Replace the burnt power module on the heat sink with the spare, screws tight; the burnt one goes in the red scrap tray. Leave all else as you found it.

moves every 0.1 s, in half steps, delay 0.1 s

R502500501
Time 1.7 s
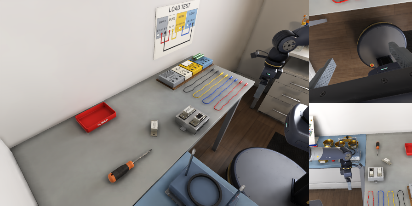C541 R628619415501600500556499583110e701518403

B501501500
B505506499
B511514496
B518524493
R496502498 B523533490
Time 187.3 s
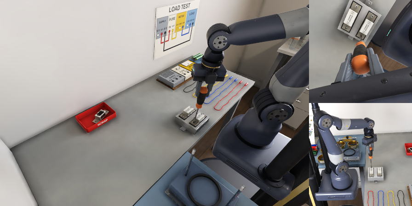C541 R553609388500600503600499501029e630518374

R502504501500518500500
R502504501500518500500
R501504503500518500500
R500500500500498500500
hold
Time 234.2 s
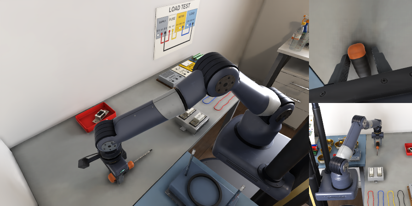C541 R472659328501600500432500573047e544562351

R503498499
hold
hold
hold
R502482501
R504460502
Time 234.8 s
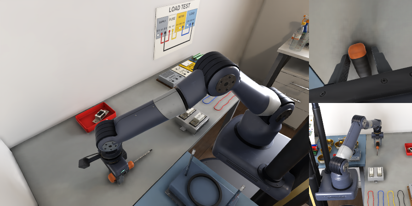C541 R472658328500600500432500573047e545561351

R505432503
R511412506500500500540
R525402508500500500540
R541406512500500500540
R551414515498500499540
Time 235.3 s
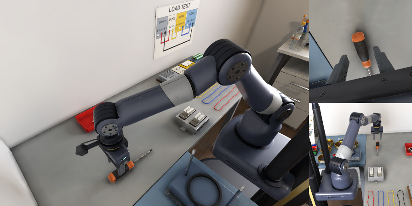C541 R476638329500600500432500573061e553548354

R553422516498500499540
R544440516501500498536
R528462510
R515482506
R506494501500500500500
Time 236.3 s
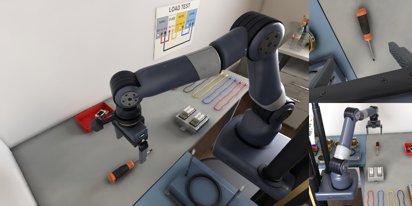C541 R487622332500600500432500573110e564538358

hold
hold
hold
hold
hold
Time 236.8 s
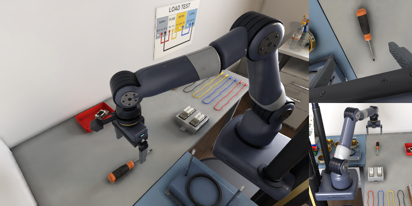C541 R487622332500600500432500573110e564538358

done
